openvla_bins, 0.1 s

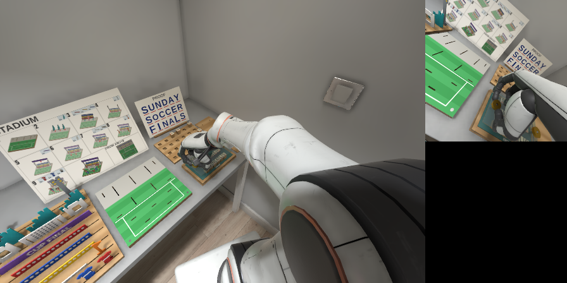R -67 99 750, 0 72 70, -72 -48 50, 4, tips 13 48 155, 35 84 157, 9 63 98, -14 59 88, -31 58 80. Camera 637, 0 -72 -70

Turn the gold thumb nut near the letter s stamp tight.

128 128 128 128 128 128 0 129 128 128 127 129 128 128 128 128 128 128 128 128 128 128
